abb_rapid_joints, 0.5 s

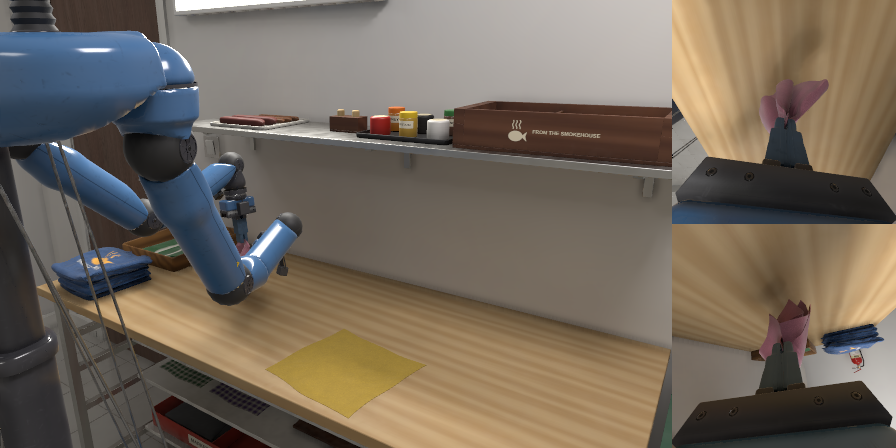R joints -14 24 77 42 -75 -60, 616 64 141, 23 72 -66, -95 31 0, 3. L joints -5 40 72 8 -113 -101, 643 143 191, -3 -12 -99, 95 -32 1, 3. Torso joints 736. Base. Camera -516 -936 724, 80 51 -30, 53 -85 -2
T_ROB_R: MoveAbsJ [-13.9,23.7,77.3,41.6,-74.6,-59.8], vmax, fine, tool0;
T_ROB_R: g_MoveTo 2.7;
T_ROB_L: MoveAbsJ [-4.6,40.4,71.5,7.9,-113.1,-101.2], vmax, fine, tool0;
T_ROB_L: g_MoveTo 3.1;
Set_torso [736.1];
Set_base [0.0,0.0,0.0];

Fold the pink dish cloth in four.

T_ROB_R: MoveAbsJ [-13.9,23.9,77.1,41.5,-74.7,-59.8], vmax, fine, tool0;
T_ROB_R: g_MoveTo 3.8;
T_ROB_L: MoveAbsJ [-4.5,40.5,71.5,7.9,-113.1,-101.2], vmax, fine, tool0;
T_ROB_L: g_MoveTo 0.0;
Set_base [0.0,0.2,0.0];
